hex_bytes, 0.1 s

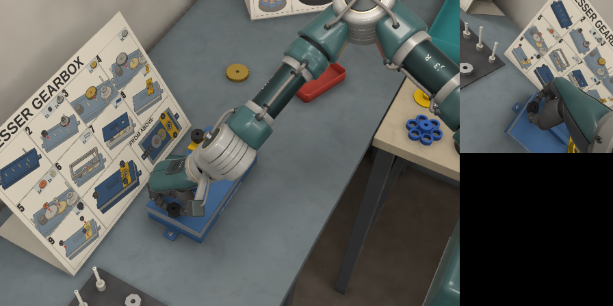R -107 970 615, 0 100 1, -95 0 31, 12, tips 15 26 124, 15 62 125, 7 44 64, -10 41 58, -22 40 52. Base. Camera 1043, 0 79 61, 100 0 0

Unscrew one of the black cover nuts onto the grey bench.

8077FE80180B803620FFF800800800800800800800800800800800800800800800800800800
